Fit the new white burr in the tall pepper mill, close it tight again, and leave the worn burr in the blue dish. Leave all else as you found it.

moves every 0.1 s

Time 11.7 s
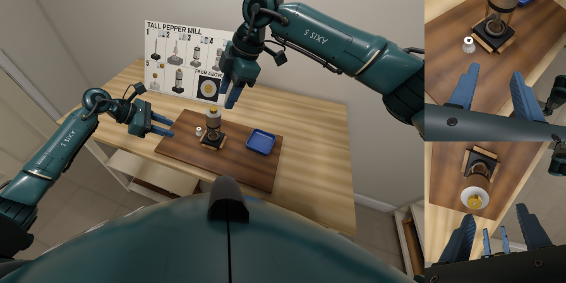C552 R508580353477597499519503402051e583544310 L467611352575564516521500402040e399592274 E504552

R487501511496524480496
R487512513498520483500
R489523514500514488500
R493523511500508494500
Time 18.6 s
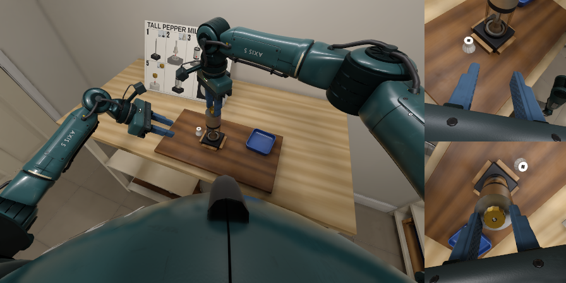C552 R501598361500600500456500590035e559542314 L467611351575564516521500402040e399592274 E504552

R500500500500554500500
R500500500500554500500
R500500500500554499500
R500500500500554499500
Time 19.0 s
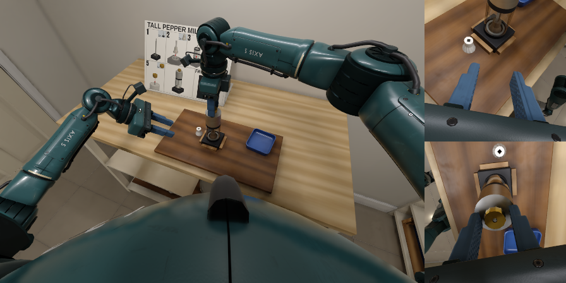C552 R501598361500600500536500593035e560542314 L467611351575564516521500402040e399592274 E504552

R500500500500555499500
R500500500500554499500e500506499
R500500500500555499500
R500500500500555499500
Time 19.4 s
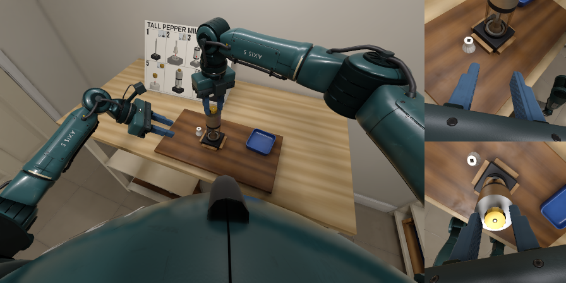C552 R501598361500600500589500545035e559543314 L467611351575564516521500402040e399592274 E504552

R500500500500554500500
R500500500500554500500
R500500500500555499500
R500500500500554499500
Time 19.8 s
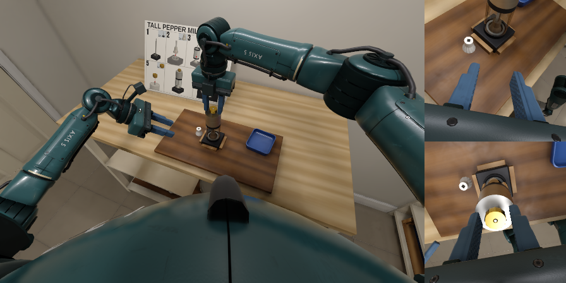C552 R501598361500600500593500465035e559544314 L467611351575564516521500402040e399592274 E504552

R500500500500554499500
R500500500500554499500
R500500500500555500500
R500500500500555500500
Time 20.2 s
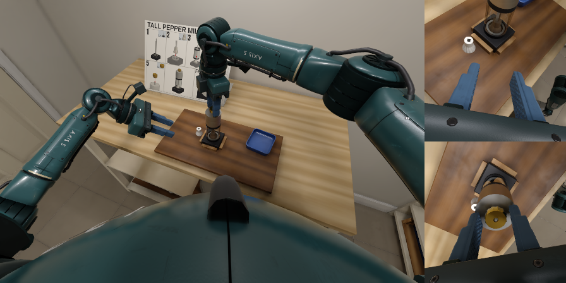C552 R501598361500600500527500404035e560545314 L467611351575564516521500402040e399592274 E504552

R500500500499551499500
R500500500499531499500
R500500500500511500500
hold
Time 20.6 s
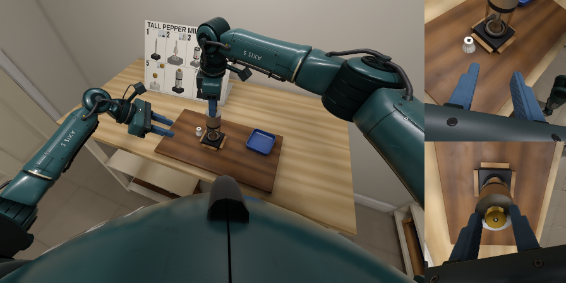C552 R501598361500600500489500401035e559545314 L467611351575564516521500402040e399592274 E504552

R500500500500500500465
hold
hold
hold
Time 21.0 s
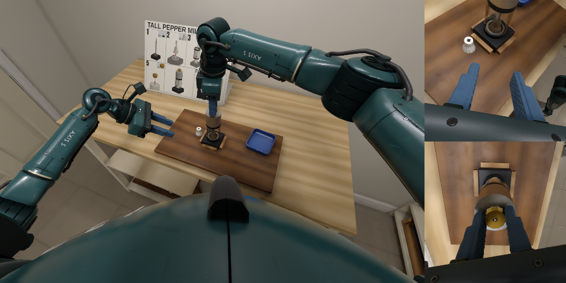C552 R501598361500600500489500401024e559545314 L467611351575564516521500402040e399592274 E504552

hold
hold
R500500500500477500500
R500500500500453501500
R500500500500446501500
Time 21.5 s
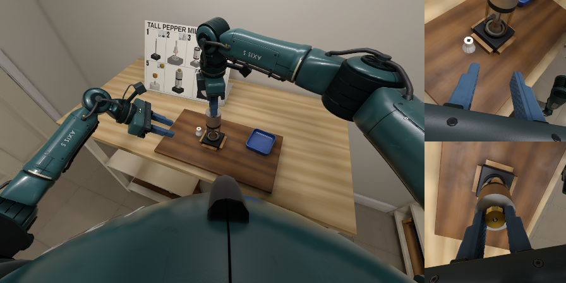C552 R501598361500600500524500403024e559545314 L467611351575564516521500402040e399592274 E504552

R500500500500446501500
R500500500500445501500
R500500500500446501500
R500500500500445501500
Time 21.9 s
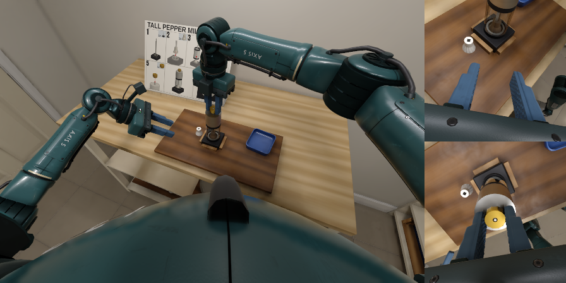C552 R501598361500600500587500451024e559544314 L467611351575564516521500402040e399592274 E504552

R500500500500445501500
R500500501500445501500
R500500501500446502500
R500500500500446502500
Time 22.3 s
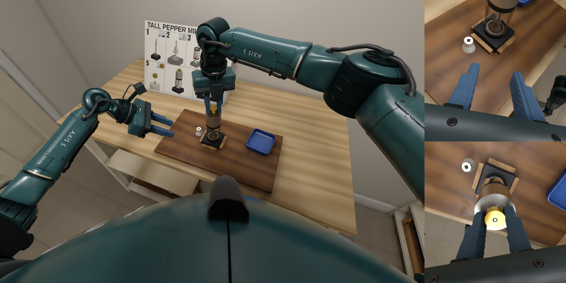C552 R501598361500600500595500533024e559543314 L467611352575564516521500402040e399592274 E504552

R499500500500446502500
R499500500500445501500
R499500500500446501500
R499500500500446502500
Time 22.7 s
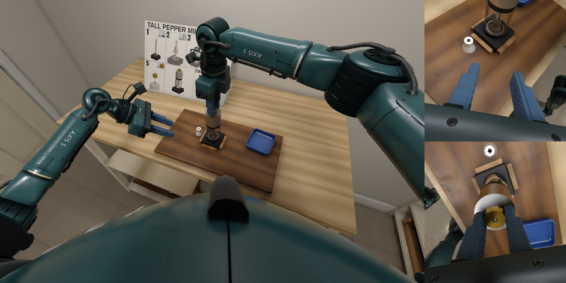C552 R501598361501600500540500591024e559542314 L467611351575564516521500402040e399592274 E504552

R500500500500445502500
R500500500499445501500
R500500500499445501500
R500500499500445501500
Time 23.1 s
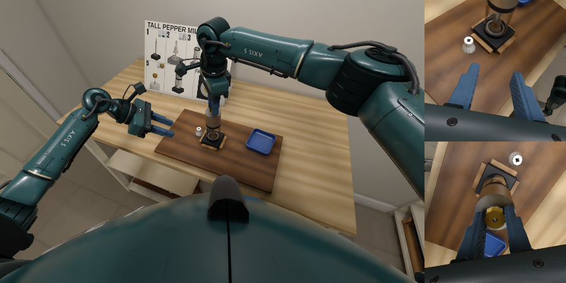C552 R501598361500600500459500591024e560542314 L467611351575564516521500402040e399592274 E504552

R500500499500446501500
R500500500499446501500
R500500500499446500500
R500500500500445500500
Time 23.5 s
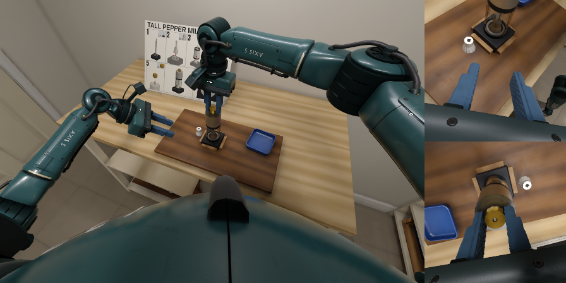C552 R501598361500600500405500532024e560542314 L467611351575564516521500402040e399592274 E504552

R500500500500445501500
R500500500500445501500
R500500500500450501514
R500500500500469501511
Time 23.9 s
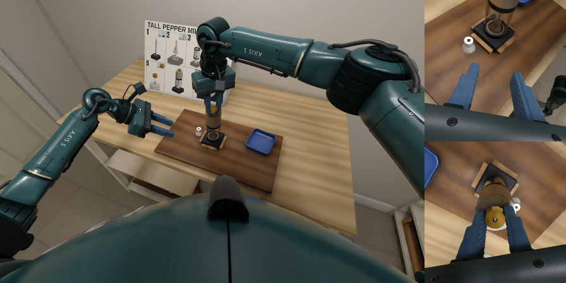C552 R501598361500600500412500453025e559541314 L467611351575564516521500402040e399592274 E504552

R500500500500489501500
hold
hold
hold
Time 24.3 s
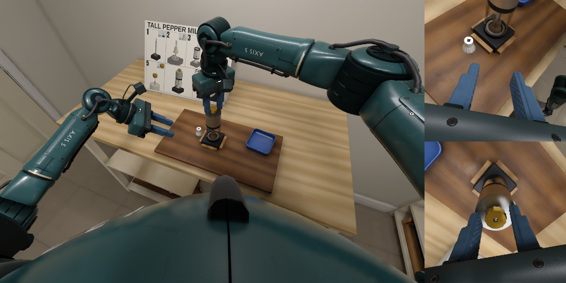C552 R501598361500600500417500444035e560541314 L467611351575564516521500402040e399592274 E504552

R500500500500523500500
R500500500500546499500
R500500500500554499500
R500500500500554499500
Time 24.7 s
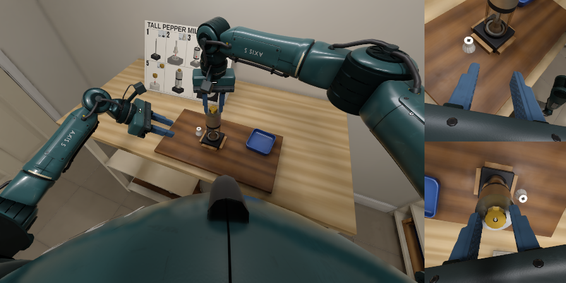C552 R501598361500600500400500507035e560541314 L467611351575564516521500402040e399592274 E504552

R500500500500554500500
R500500500500554500500
R500500500500555499500
R500500500499555499500
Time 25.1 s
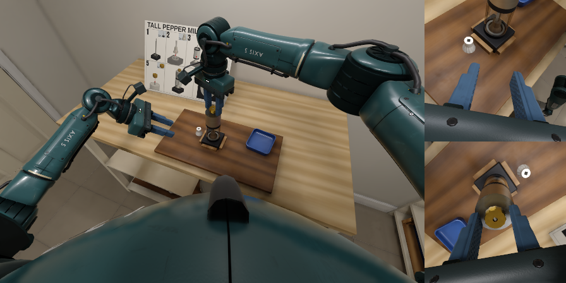C552 R501598361500600500438500579035e560542314 L467611351575564516521500402040e399592274 E504552

R500500500500555500500
R500500500500554500500
R500500500500554499500
R499500500500554499500
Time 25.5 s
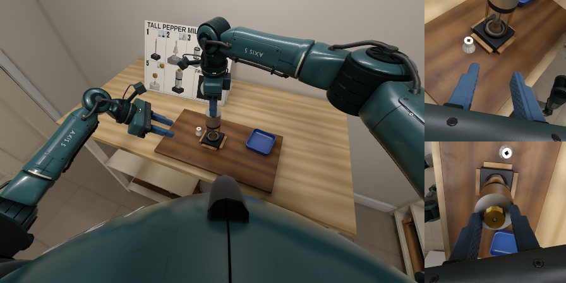C552 R501598361500600500516500599035e560542314 L467611351575564516521500402040e399592274 E504552

R500500500500555499500
R500500500500555500500
R500500500500555499500
R500500500500554499500
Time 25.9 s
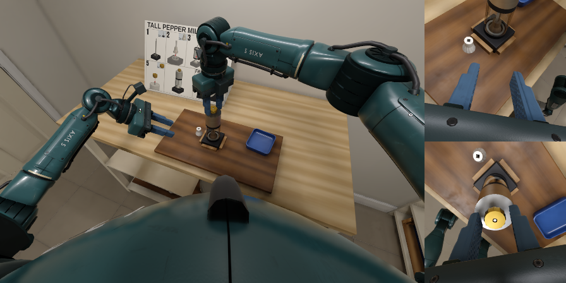C552 R500598361500600500584500554035e560542314 L467611351575564516521500402040e399592274 E504552

R500500500500554499500
R500500500500554500500e500506500
R500500500500555500500
R501500500500554499500
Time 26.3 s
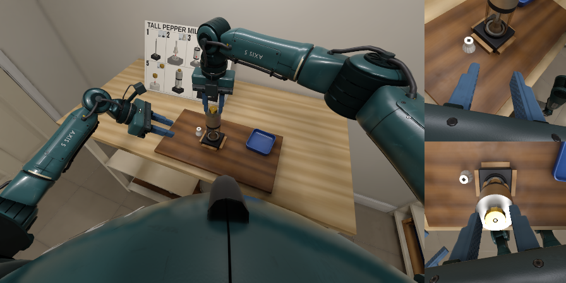C552 R501598361500600500597500474035e560544314 L467611351575564516521500402040e399592274 E504552

R500500500499554499500
R499500500499554499500
R500500500500554499500
R500500500500554499500
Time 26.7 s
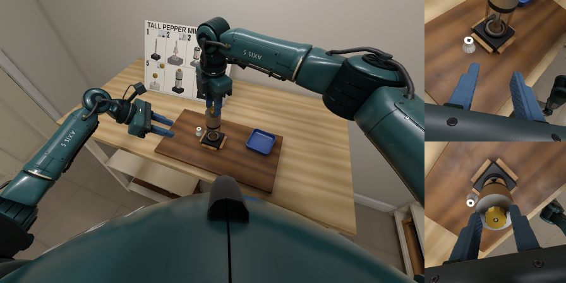C552 R501598361500600500546500411035e559544314 L467611351575564516521500402040e399593274 E504552

R500500500500555500500
R500500500500550500500
R501500500500532499500
hold
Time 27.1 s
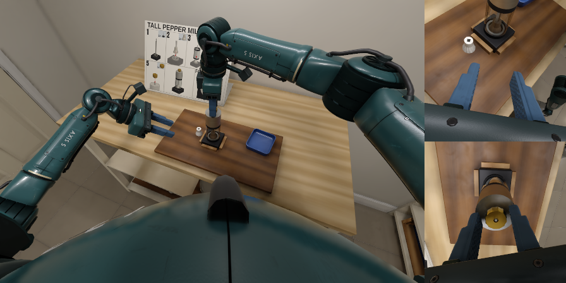C552 R501598361500600500489500401035e559545314 L467611351575564516521500402040e399593274 E504552

R500500500500501500500
R500500500500500500465
hold
hold
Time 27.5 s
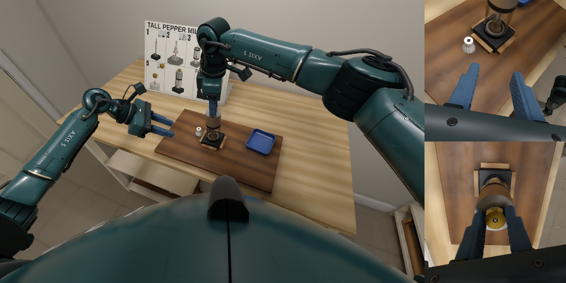C552 R501598361500600500489500401025e559545314 L467611351575564516521500402040e399593274 E504552

hold
hold
hold
R500500500500477501500
R500500500500454501500
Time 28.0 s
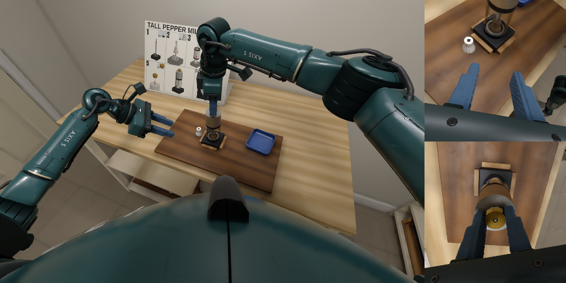C552 R501598361500600500503500400024e560545314 L467611351575564516521500402040e399593274 E504552

R500500500500446501500
R500500500500446501500
R500500500500445501500
R500500500500446501500
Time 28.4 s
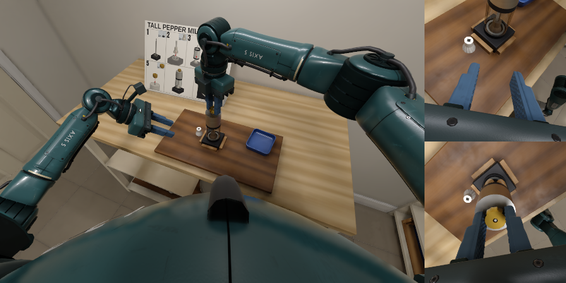C552 R501598361500600500576500435024e560544314 L467611351575564516521500402040e399593274 E504552

R500500500500446501500
R500500500500445501500
R499500500501446501500
R499500500501446501500
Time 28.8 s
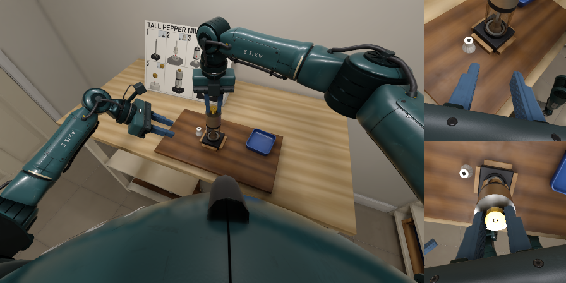C552 R501598361500600500600500502024e560543314 L467611351575564516521500402040e399593274 E504552

R500500500500446501500
R500500500500445501500
R500500500500446501500
R500500500499446501500
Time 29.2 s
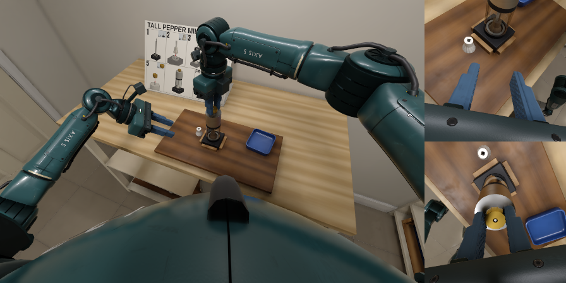C552 R501598361501600501558499582024e560542314 L467611351575564516521500402040e399593274 E504552

R500500500499446501500
R500500500499446502500
R500500500499445502500
R500500500500446501500
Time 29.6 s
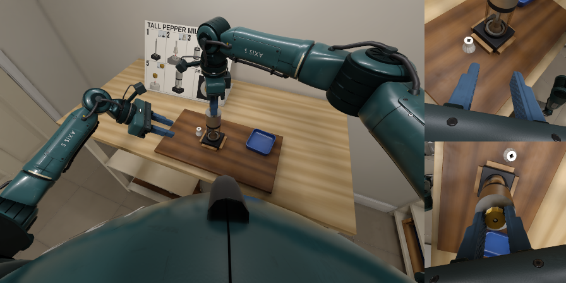C552 R501598361500600500479500598024e560542314 L467611351575564516521500402040e399593274 E504552

R500500500500446501500
R500500500500446501500
R500500500500445500500
R500500500500445500500
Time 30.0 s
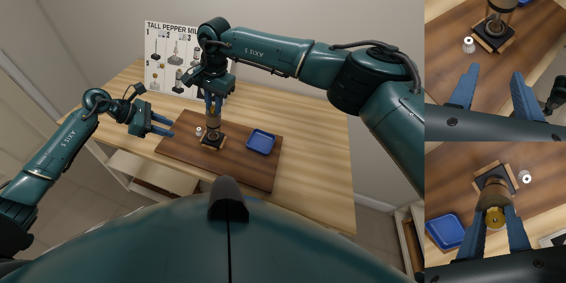C552 R501598361500600500413500550024e560542314 L467611351575564516521500402040e399593274 E504552

R500500500500446501500
R500500500500446501500
R500500500500445501500
R499500500500449501514
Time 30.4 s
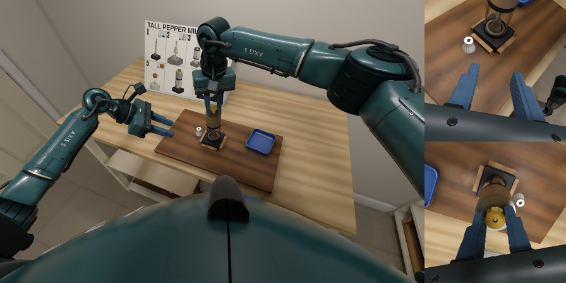C552 R501598361500600500405500470024e560541314 L467611351575564516521500402040e399593274 E504552

R499500500500469501511
R500500500500489501500
hold
R500500500500500500500
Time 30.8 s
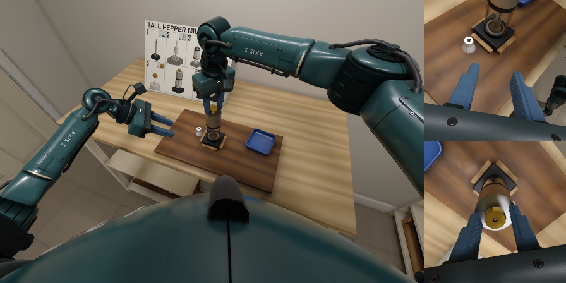C552 R501598361500600500417500444035e560541314 L467611351575564516521500402040e399593274 E504552

hold
hold
hold
R500500500500523500500
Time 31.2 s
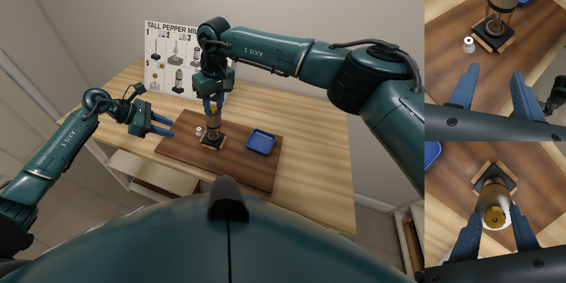C552 R501598361500600500414500448035e560541314 L467611351575564516521500402040e399593274 E504552

R500500500500546499500
R500500500500554499500
R500500500500554500500
R500500500500555500500
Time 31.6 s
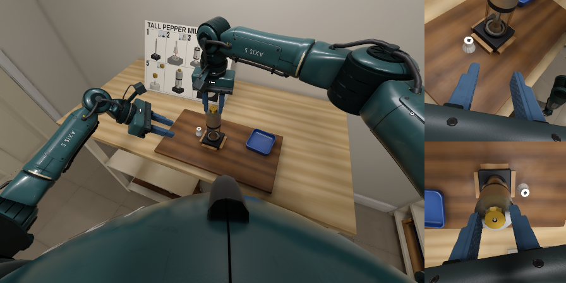C552 R501598361500600500404499527035e560541314 L467611351575564516521500402040e399593274 E504552

R500500500499554499500
R500500500499555499500
R500500500500555499500
R500500500500555499500
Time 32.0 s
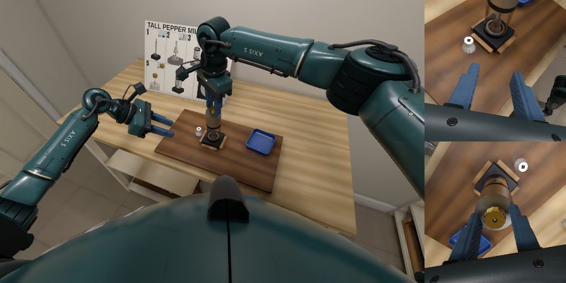C552 R501598361500600500456500590035e559542314 L467611351575564516521500402040e399593274 E504552

R500500500500554500500
R500500500500554500500
R500500500500555499500
R500500500500554499500
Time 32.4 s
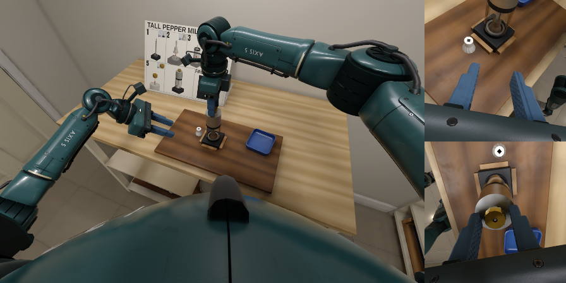C552 R501598361500600500536500593035e560542314 L467611351575564516521500402040e399593274 E504552

R500500500500554499500
R500500500500555499500
R500501500500555499500e499505500
R500501500500554499500
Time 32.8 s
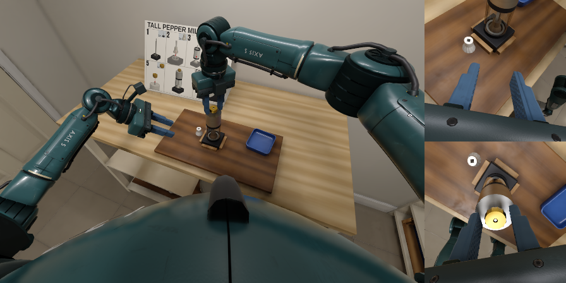C552 R501598361500600500593500536035e560543314 L467611351575564516521500402040e399592274 E504552

R500500500500554499500
R500499500500554499500 L500500500
R500500500500554500500
R500500500500555500500
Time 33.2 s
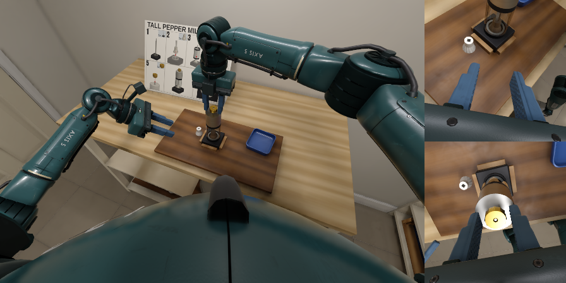C552 R501597361499600500589501455035e560543314 L467611352575564516521500402040e399592274 E504552

R500500500500554499500
R500500500500554499500
R500500500500554499500
R500500500499554499500
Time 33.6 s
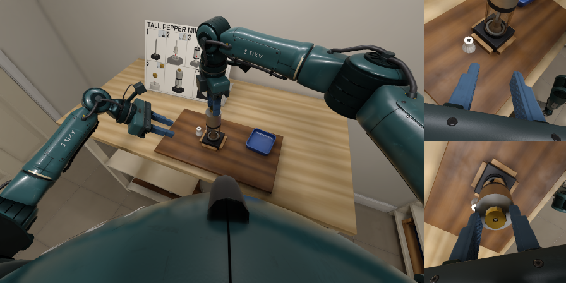C552 R501597361500600500527500404035e560544314 L467611351575564516521500402040e399592274 E504552

R500500500499550500500
R500500500500531500500
hold
hold
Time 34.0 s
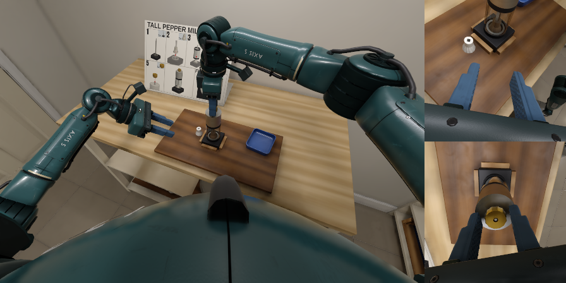C552 R501597361500600500489500401035e560544314 L467611351575564516521500402040e399592274 E504552

R500500500500500500465
hold
R500500500
hold
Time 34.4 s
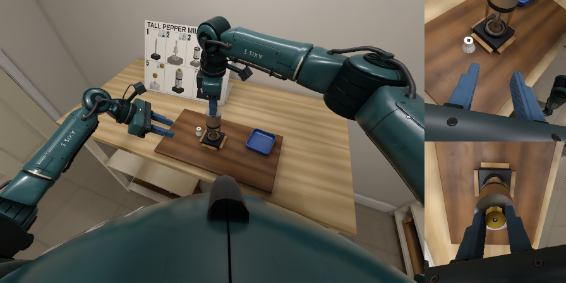C552 R501597361500600500489500401025e560544314 L467611351575564516521500402040e399592274 E504552

hold
hold
R500500500500477500500
R500500500500453501500
R500500500500446501500
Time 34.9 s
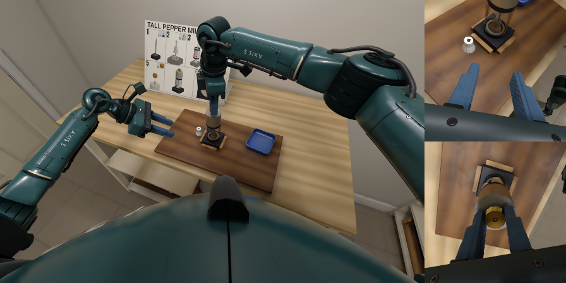C552 R501597361500600500523500403024e560544314 L467611351575564516521500402040e399592274 E504552

R500500500500446501500
R500500500500446501500
R500500500500445501500
R500500500500445501500
